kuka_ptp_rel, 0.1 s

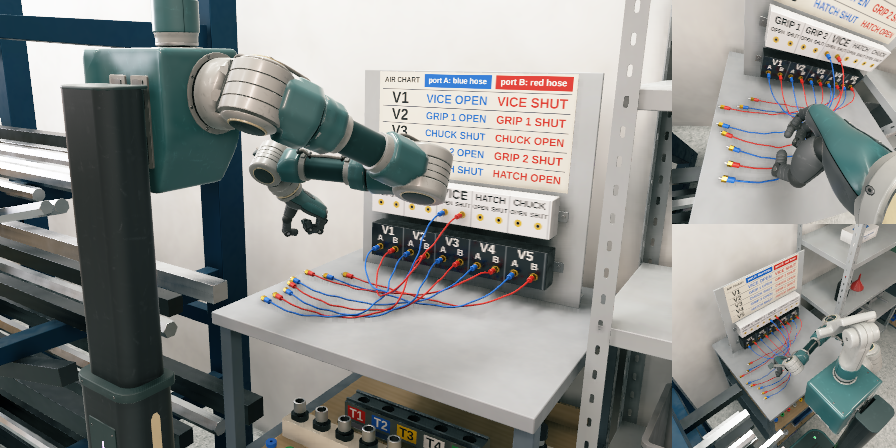R joints 63 27 -96 129 22 -102 131, 404 31 171, 10 27 -96, 90 -44 -3, 11, tips 17 29 106, 17 66 108, 6 43 74, -10 40 66, -22 39 59. Torso joints 866. Base. Camera -649 -842 562, 78 57 -26, 59 -80 0

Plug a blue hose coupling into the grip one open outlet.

PTP_REL {A1 -1.08, A2 -1.42, A3 -2.83, A4 -1.75, A5 -3.12, A6 2.83, A7 -0.93}
GRIP(11.3)
